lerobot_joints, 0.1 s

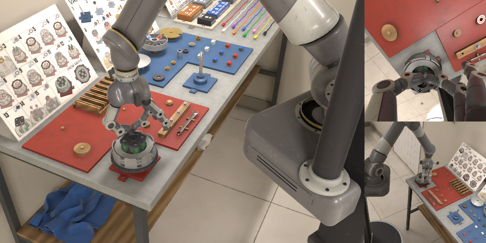R joints -45 36 -14 112 5 38 105, 476 277 110, 0 0 -100, -7 -100 0, 2, tips 0 -14 158, 30 95 176, 0 11 160, -30 97 176. Torso joints 871. Base. Camera -366 689 862, 65 -45 -61, -57 -82 1
{"j1.pos": -44.9, "j2.pos": 36.3, "j3.pos": -13.6, "j4.pos": 112.5, "j5.pos": 5.4, "j6.pos": 38.0, "j7.pos": 105.1, "grip.pos": 2, "thumb_x.pos": 0.0, "thumb_y.pos": -14.4, "thumb_z.pos": 158.2, "index_x.pos": 30.3, "index_y.pos": 94.9, "index_z.pos": 176.4, "middle_x.pos": 0.0, "middle_y.pos": 11.3, "middle_z.pos": 160.1, "ring_x.pos": -30.3, "ring_y.pos": 96.9, "ring_z.pos": 175.7, "t1.pos": 871.4, "forward.pos": 0.0, "left.pos": 0.0, "turn_left.pos": 0.0}

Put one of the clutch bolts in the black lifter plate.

{"j1.pos": -50.4, "j2.pos": 37.4, "j3.pos": -19.9, "j4.pos": 112.3, "j5.pos": 11.1, "j6.pos": 39.3, "j7.pos": 122.1, "grip.pos": 0, "thumb_x.pos": 0.0, "thumb_y.pos": -8.4, "thumb_z.pos": 154.7, "index_x.pos": 30.3, "index_y.pos": 95.0, "index_z.pos": 175.9, "middle_x.pos": 0.0, "middle_y.pos": 1.2, "middle_z.pos": 154.6, "ring_x.pos": -30.3, "ring_y.pos": 96.5, "ring_z.pos": 175.9, "t1.pos": 871.4, "forward.pos": 0.0, "left.pos": 0.0, "turn_left.pos": 0.0}
